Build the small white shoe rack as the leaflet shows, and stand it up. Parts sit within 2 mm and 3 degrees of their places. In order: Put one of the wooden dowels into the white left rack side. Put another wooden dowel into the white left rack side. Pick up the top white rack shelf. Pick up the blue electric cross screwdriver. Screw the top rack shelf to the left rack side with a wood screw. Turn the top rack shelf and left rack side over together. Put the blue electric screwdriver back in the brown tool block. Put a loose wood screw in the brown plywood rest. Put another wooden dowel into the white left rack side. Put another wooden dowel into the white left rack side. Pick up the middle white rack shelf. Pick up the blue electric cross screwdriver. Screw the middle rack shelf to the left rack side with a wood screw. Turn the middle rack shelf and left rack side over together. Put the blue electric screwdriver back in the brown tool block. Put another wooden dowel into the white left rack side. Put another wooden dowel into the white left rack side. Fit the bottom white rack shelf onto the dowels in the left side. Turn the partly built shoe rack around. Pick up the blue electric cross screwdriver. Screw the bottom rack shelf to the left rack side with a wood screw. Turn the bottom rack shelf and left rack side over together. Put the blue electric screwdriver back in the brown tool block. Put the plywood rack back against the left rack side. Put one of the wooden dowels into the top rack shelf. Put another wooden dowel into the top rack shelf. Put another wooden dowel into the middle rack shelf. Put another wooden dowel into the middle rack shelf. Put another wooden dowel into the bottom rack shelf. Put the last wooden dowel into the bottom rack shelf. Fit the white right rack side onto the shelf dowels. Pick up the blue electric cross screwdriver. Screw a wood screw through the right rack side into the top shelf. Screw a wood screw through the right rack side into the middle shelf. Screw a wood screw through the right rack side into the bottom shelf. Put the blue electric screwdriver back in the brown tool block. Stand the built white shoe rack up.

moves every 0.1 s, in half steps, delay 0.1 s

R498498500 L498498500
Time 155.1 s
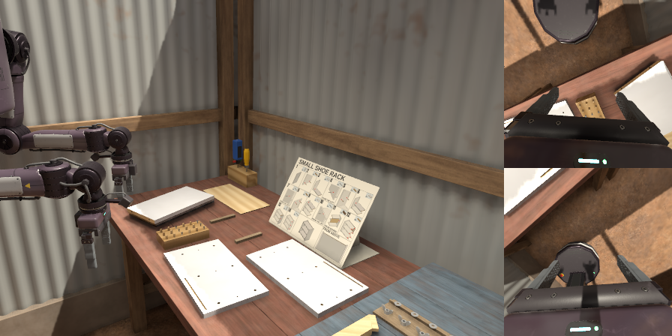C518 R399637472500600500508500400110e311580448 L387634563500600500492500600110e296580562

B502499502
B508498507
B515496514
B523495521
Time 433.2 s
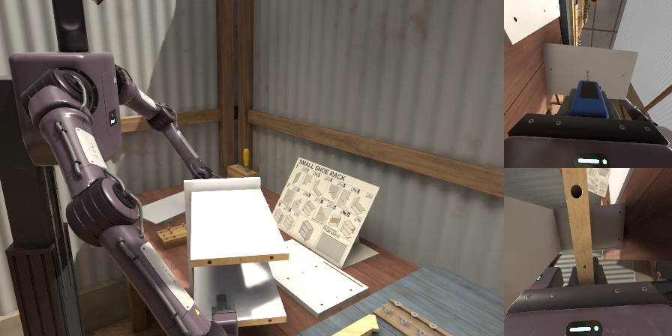C518 R483639429486500599500600501016e435571399 L474638547516500401500400500042e408571618

L499496492
L501496490
L501496490
L499496490
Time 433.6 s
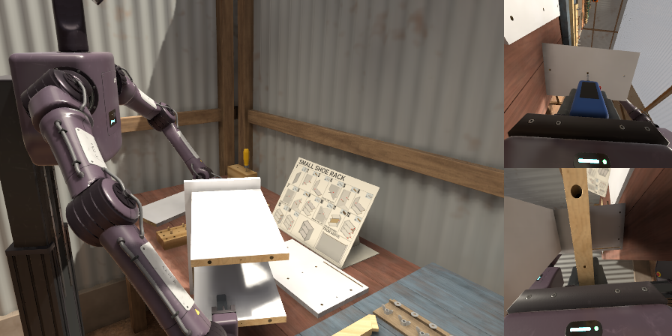C518 R483639429486500599500600501016e435571399 L475638545516500401500400500042e408571618

L499496490
L499498490
L499498492
L499498492
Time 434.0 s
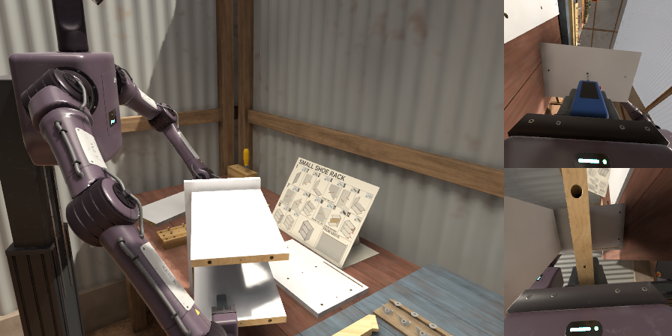C518 R483639429486500599500600501016e435571399 L475638542516500401500400500042e409571618

L499496490
L499496490
L499496492
L499498492
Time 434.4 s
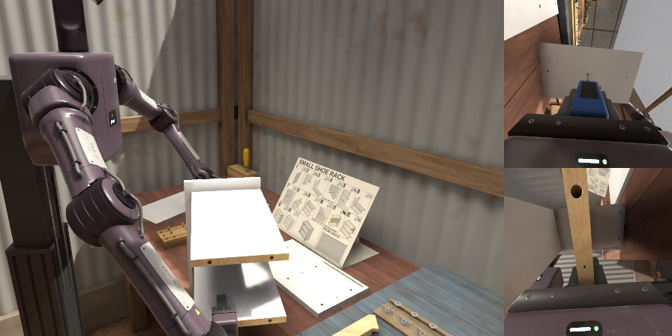C518 R483639429486500599500600501016e435571399 L475638540516500401500400500042e410571617

L497498494
hold
hold
hold
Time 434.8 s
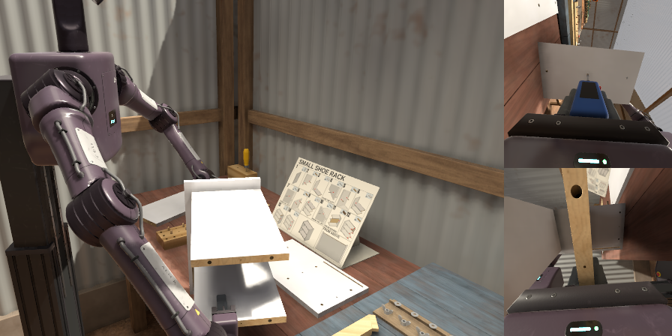C518 R483639429486500599500600501016e435571399 L476638539516500401500400500042e410572617

hold
hold
L497496506
hold
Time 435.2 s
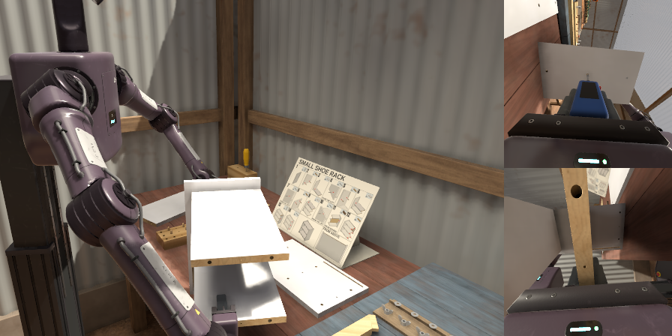C518 R483639429486500599500600501016e435571399 L476638539516500401500400500042e410572617

hold
hold
L498496500
L499498490
